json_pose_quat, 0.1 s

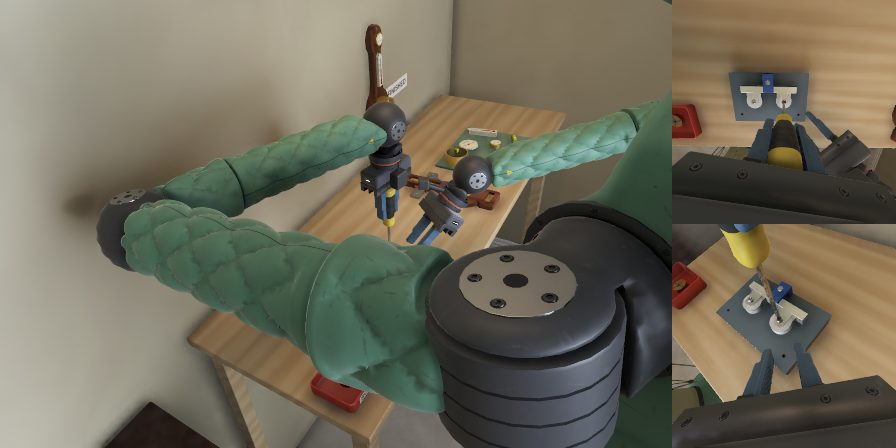R 637 -135 71, 19 64 -74, 96 -28 0, 30. L 657 -73 190, 0 0 -100, 19 -98 0, 29. Camera -56 457 848, 69 -38 -61, -55 -83 -10
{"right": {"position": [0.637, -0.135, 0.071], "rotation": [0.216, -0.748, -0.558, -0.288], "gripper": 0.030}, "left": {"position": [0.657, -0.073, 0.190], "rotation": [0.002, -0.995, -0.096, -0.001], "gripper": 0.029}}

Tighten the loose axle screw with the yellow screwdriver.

{"left": {"position": [0.658, -0.073, 0.187], "rotation": [0.002, -0.991, 0.135, 0.000], "gripper": 0.000}}
